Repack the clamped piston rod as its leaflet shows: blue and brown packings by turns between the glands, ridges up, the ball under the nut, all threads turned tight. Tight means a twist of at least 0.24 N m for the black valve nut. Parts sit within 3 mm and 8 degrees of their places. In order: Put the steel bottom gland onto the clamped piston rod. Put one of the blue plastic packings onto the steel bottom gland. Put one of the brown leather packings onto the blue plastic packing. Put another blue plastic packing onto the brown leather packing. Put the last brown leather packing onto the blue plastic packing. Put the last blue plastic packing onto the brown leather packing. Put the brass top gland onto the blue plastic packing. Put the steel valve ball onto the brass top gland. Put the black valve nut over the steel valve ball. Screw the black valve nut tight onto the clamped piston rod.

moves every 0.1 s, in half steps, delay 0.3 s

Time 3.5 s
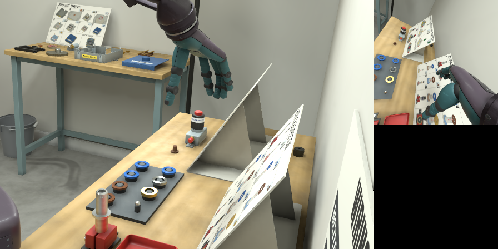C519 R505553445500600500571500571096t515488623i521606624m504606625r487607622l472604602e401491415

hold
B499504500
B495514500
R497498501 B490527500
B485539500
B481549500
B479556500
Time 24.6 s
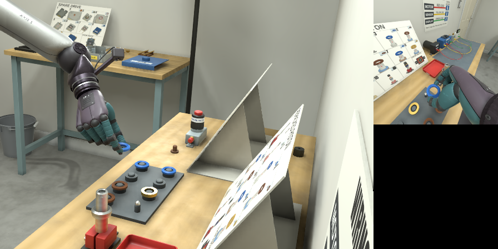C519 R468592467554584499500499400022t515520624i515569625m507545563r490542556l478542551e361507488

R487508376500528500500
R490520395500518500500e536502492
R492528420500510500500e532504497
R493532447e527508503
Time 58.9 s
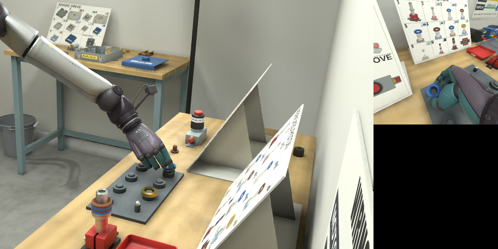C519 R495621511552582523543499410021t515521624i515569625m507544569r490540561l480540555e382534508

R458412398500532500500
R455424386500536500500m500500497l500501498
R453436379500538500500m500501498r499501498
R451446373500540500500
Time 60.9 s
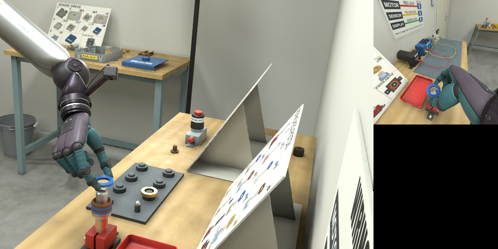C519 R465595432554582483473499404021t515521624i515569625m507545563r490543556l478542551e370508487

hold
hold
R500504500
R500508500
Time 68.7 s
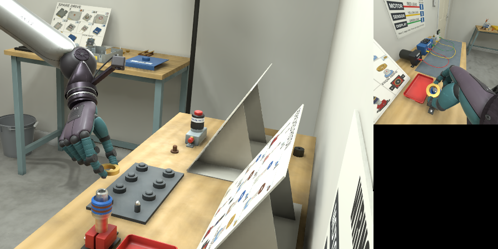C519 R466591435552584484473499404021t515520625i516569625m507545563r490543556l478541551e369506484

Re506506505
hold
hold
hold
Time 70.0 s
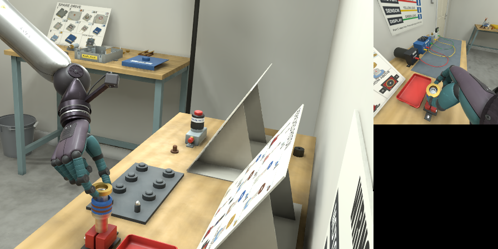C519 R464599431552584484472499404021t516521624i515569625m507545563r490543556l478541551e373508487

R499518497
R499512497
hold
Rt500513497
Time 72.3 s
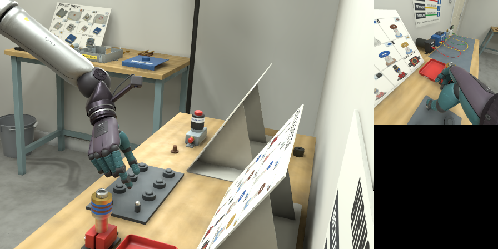C519 R477607459553585493490498401034t515513625i515580626m506543574r490540566l478539559e377517496

R499518502
hold
hold
hold
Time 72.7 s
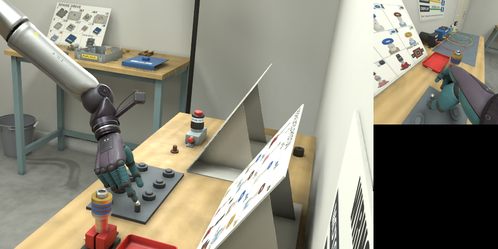C519 R479616463553585494492498400033t515513625i515580626m506543574r490540566l479539559e380523501

hold
R500514500t500505500i500495500
R499528502
R499536502t500505500i500495500
R500534500t500504500i500494500e514518508
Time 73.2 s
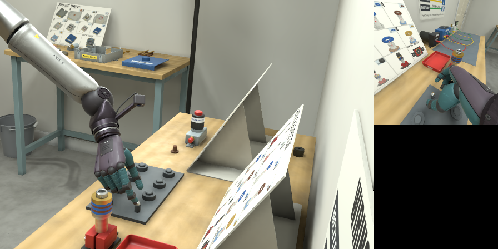C519 R479617463553585494493498400033t515513625i515580626m506543574r490540566l479539559e381524501

R501524498t500504500i500494500
R499516497t500504500i500494500
Rt500504500i500493500
Rt500505500i500493500
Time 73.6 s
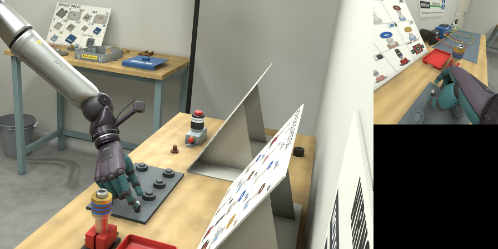C519 R479622464553585494493498400025t515518625i515575626m506543574r490540566l478539559e382527503

Rt500505500i500493500
Rt500505500i501493500
Rt500505500i501493500
Rt500505500i501493500
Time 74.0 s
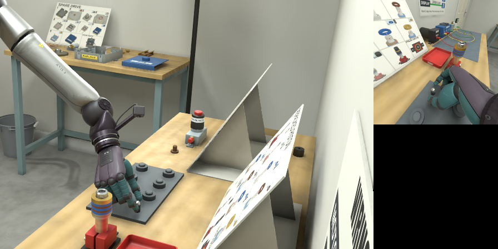C519 R479624463553585494493498400017t515523625i515567626m506543574r490540566l479539559e383528503

Rt500505500i501493500
Rt500505500i501493500
Rt499506499
Rt500504499i501494498
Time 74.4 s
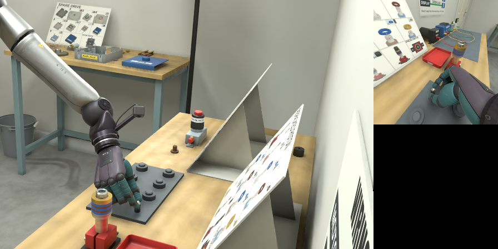C519 R479624463553585494493498400007t515529625i516559626m506543574r490540566l479539559e383528503

Rt500508497i501490496m500500497r500500497l500500498
Rt501510497i501490496l501500497
Ri501493497m500500497r500500497
Ri501495498m500500497r500500497l501501497
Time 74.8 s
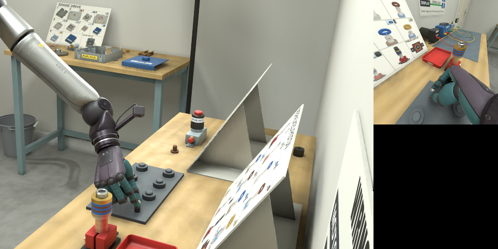C519 R479624463553585494493498400003t515531625i517555626m506543574r490540566l479539559e383528503

R501490498t502512497m500500497r500500497
R501472498
R498444495500502500500m500500497r500500497l500500498
R495414487500506500500
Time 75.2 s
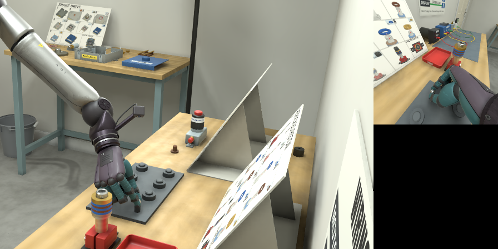C519 R479624463553585494493498400003t515529625i517551626m506543571r490540563l479540556e383528503

R486392472500510500500m500500497r500501497l500500498
R479378453500514500500
R469380432500516500500t502512497i500496498m500500497l500501498
R460390412500520500500i500496498m500501498r499501498e459430434
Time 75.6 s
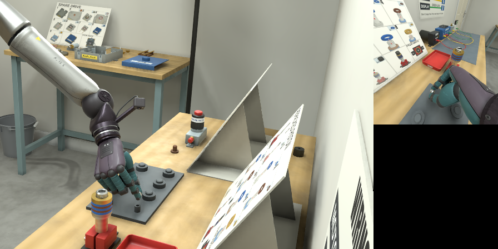C519 R479617463553585494492498400003t515529625i517551626m506543567r490540559l479540553e381524501

R452414396500520500500
R446440384500518500500
R447474387500516500500i501496498m500501499r500502499l500501500
R453506403500512500500
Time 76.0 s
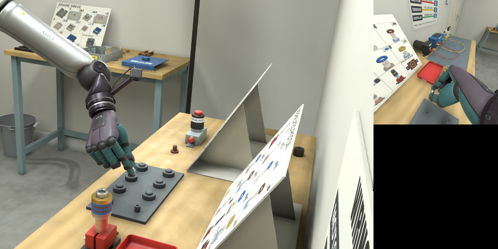C519 R475598454552585490484498401004t515529625i517552626m506544564r490541557l479541551e374512492

R466530428500508500500
R478540455
R487536475
hold
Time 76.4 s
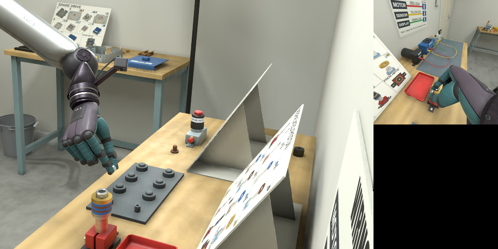C519 R467592436551585485475498403004t515529625i517552626m506545563r490543556l478542551e370506484

hold
hold
hold
Rt503512497
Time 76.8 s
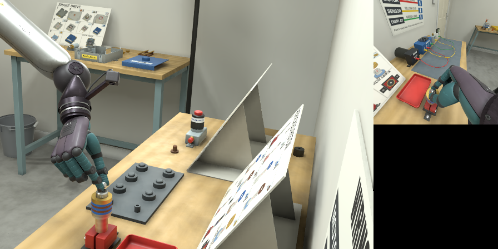C519 R464598431551585484473498404004t515529625i517552626m506545563r490543556l478542551e372507485

Ri500498499
Rt502507499i499506501m500498504
Rt501492502i499524503m499497522r500499502
Rt499474502i502541502m499515550l500499501
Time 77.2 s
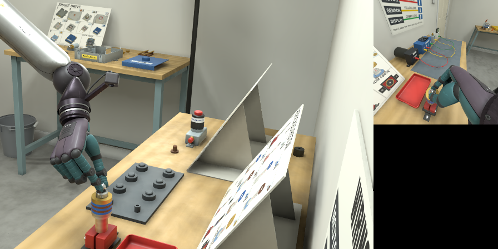C519 R464598431551585484473498404004t516529625i517552626m506545563r490543556l478542551e372507486

Rt499465500i506544499m500547556r500499505l501498505
Rt499466496i506534496m501564540r500499505l501498507
Ri505515498r500499504l500499504
Ri503510497
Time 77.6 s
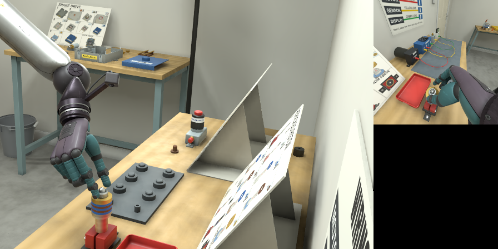C519 R464598431551585484473498404032t516515628i517578629m505546599r490542557l478542552e372507486

Rm500507499r500500502l500500502
Rr500500502
hold
Rr500500502
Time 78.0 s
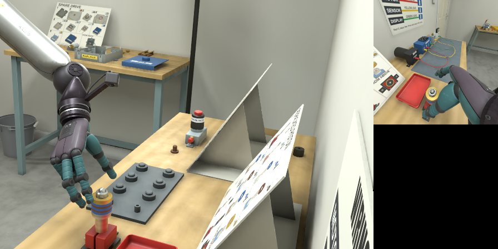C519 R464598431551585484473498404096t515489623i523603625m506605626r490541562l478540557e372507486

Rl501499501
hold
Rr500499501
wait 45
R499494497e502492496
R499480497e502478496
R499460497e502460496
R499444497e497446497
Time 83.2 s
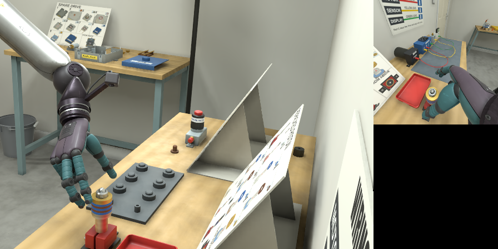C519 R464598431551585484473498404096t515488623i524606624m506606625r490540566l479539560e372507486

R501432498e495440496
R501434498e495440496
R499440497e498444499
R499444497e500444500
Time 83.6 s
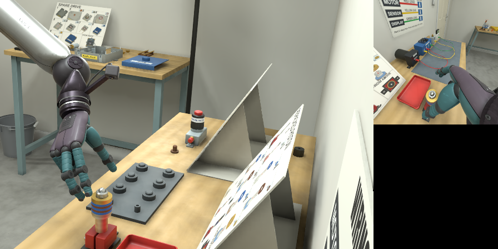C519 R464593431551585484473498404096t515488623i524606624m506606625r490540566l479539560e372502485

R499444497e499444502
R499448497e501446503
R499458497e506452507
hold
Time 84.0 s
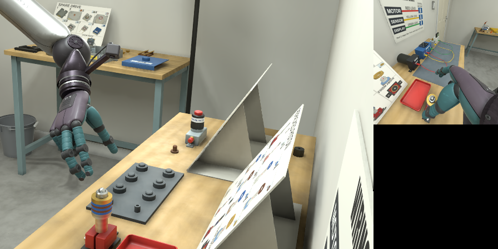C519 R464583431551585484473498404096t515488623i524606624m506606625r490540566l479539560e372493484

hold
hold
hold
hold
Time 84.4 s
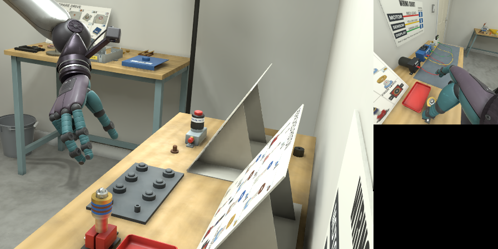C519 R464576431551585484473498404096t515488623i524606624m506606625r490540566l479539560e372485485

hold
B504502497
B509505492
B515509487
R499500502 B520512483
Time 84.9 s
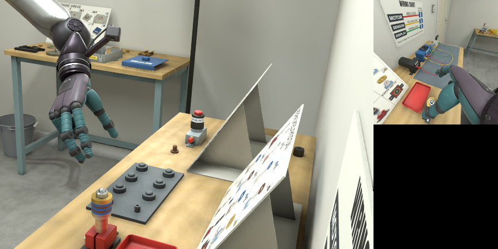C519 R464575431551585484473498404096t515488623i524606624m506606625r490540566l479539560e372485485

B526516478
B531518473
B536521469
B541524465
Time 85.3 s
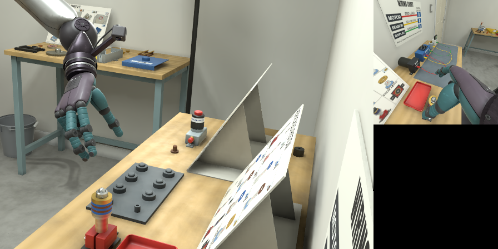C519 R466575433550585482469498405096t515488623i524606624m506606625r490540566l479539560e376485490

B545526461
B549528458
B553530455
B557531452
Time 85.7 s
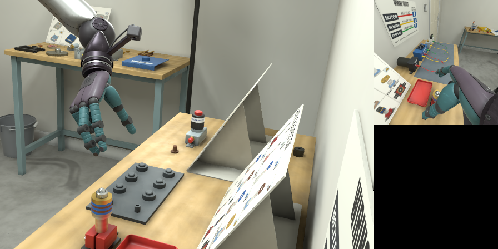C519 R471575439548585477460498408096t515488623i524606624m506606625r490540566l479539560e386485504

B559532449
B561534447
B563535446
B564536446
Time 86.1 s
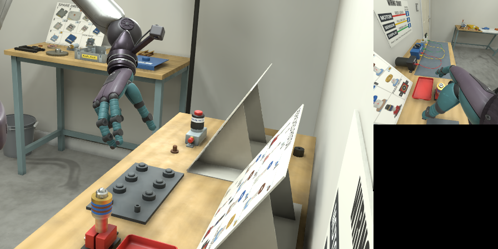C519 R480575447545585471448498415096t515488623i524606624m506606625r490540566l479539560e404485522

B565536445
B565536444
B565536445
B564535446
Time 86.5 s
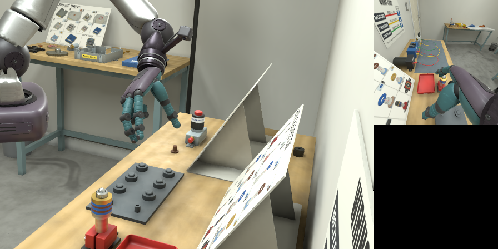C519 R491575455539585464435498424096t515488623i524606624m506606625r490540566l479539560e428485541

B563534447
B561534448
B558533450
B555531452
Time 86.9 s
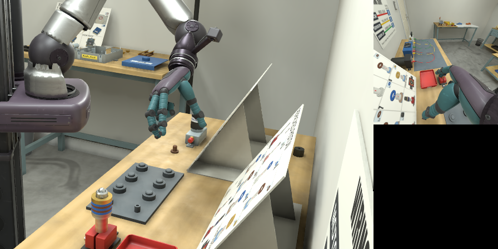C519 R503575460533585458423498436096t515488623i524606624m506606625r490540566l479539560e455485555

B552529455
B548527459
B544525462
B539523466
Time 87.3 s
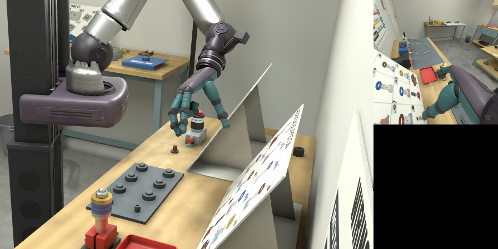C519 R515575464526585454415498448096t515488623i524606624m506606625r490540566l479539560e482485565

B535520470
B530517475
B524514479
B518512484
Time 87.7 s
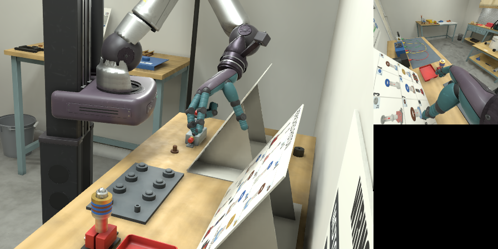C519 R524575465521585451409498458096t515488623i524606624m506606625r490540566l479539560e503485569

B513508488
B508505493
hold
hold
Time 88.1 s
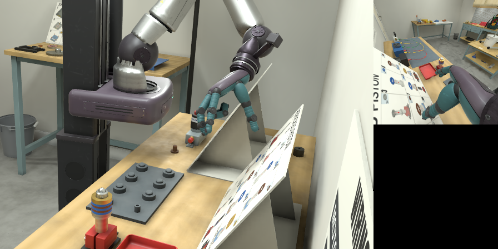C519 R529575465518585450407498463096t515488623i524606624m506606625r490540566l479539560e515485571

hold
hold
hold
hold
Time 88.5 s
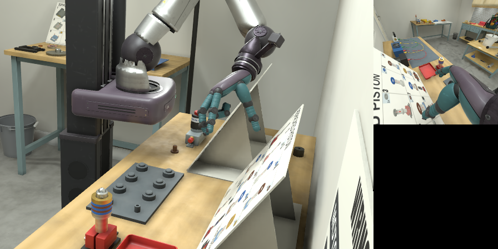C519 R529575465518585450407498464096t515488623i524606624m506606625r490540566l479539560e517485571

hold
hold
hold
hold
hold
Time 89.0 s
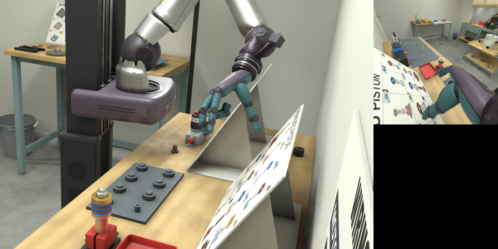C519 R529575465518585450407498464096t515488623i524606624m506606625r490540566l479539560e517485571

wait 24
R508478506502494501500t500506501i500496501m500496500
R523456517504488502500t500517501i500484501m500488500
R541434536507478503500m500488500
R554422555509472504500t500513500i500488500m500488500
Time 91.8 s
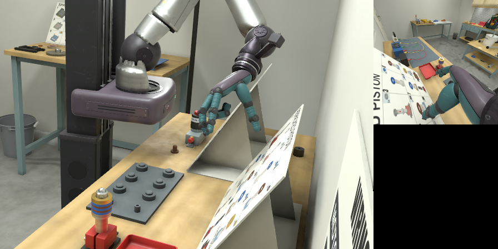C519 R529575465518585450407498464096t515488623i524606624m506606625r490540566l479539560e517485571

R565424575511464505500t499507500i500490500m500488500
R570430588512460508500t499506500i500495500m500489500
R569444596514456508500i500495500m500495500
R566456602513454510500t500503500i500500499m501500500e404468484
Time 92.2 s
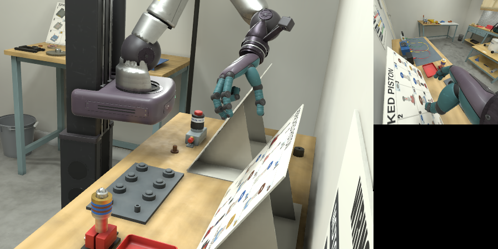C519 R536565471522587456412498453070t515506624i524589625m506592625r490540566l479539560e508480573

R562466602513454510500t501507500i500498500m500499500r500500499l500500499
R557472602513454510500t501500500i500499500m500499500r500500501l500501500
R553478602512454512500t500504500i500497500m500497500r500500499l500500499
R549484603511454514500t500497500i500499500r500500501l500500501
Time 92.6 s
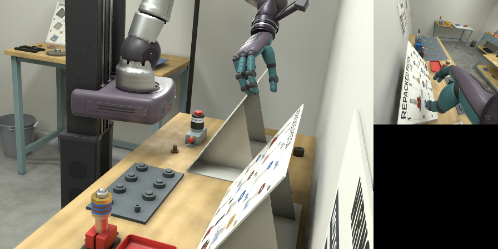C519 R548557487527591468426498433058t515511624i524583625m506585625r490540566l479539560e492473573

R546488604510454513500m500499500
R546490604510454513500i500501500
R544492603509454515500t500499500
R543494605507454514500l500500499
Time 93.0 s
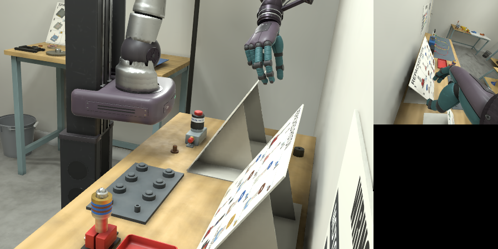C519 R557553504527594481445499416054t515513624i524581625m506582625r490540566l479539560e482470569

R541498606506452516500
R540500607506452516500
R539500609504454515500
R537500613504454515500
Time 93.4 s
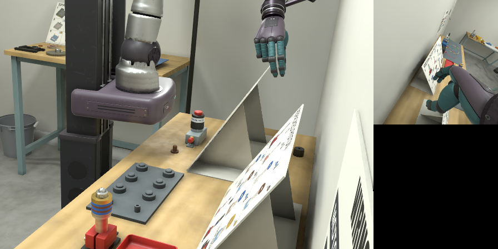C519 R564552521523597491468499405056t515511624i524582625m506582625r490540566l479539560e478470568

R535502618502454516500
R535504623502454516500
R535506629502454516500
R535506634500454515500
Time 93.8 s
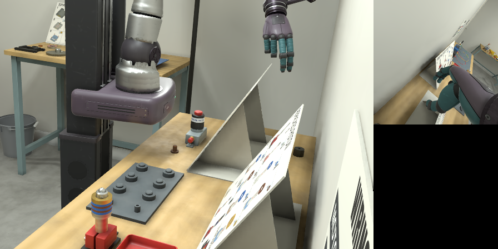C519 R570553539516599498494499400056t515511624i524582625m506582625r490540566l478539559e478470569

R531506632500458515500
R528506629499462513500
R523506615498468510500
R517506595499468508500
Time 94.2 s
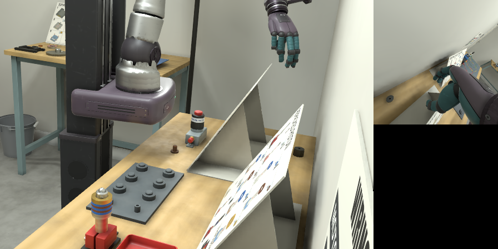C519 R576554560507600501519499402056t515511624i524582625m506582625r490540566l478539559e481471575

R510504561500438504500
R504502530501402503500
R499500508502372501500
R496498500501360498500
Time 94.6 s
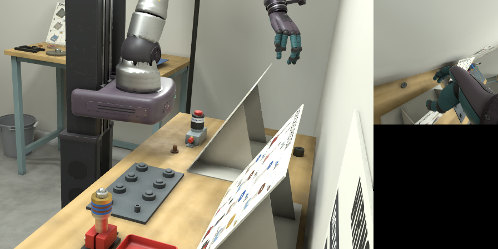C519 R580555579500600500537500407056t515511624i524582625m506582625r490540566l478539559e485474582

R496498500499372497500
R496496500500392496500
R496496498502408496500
R497496497501416498500
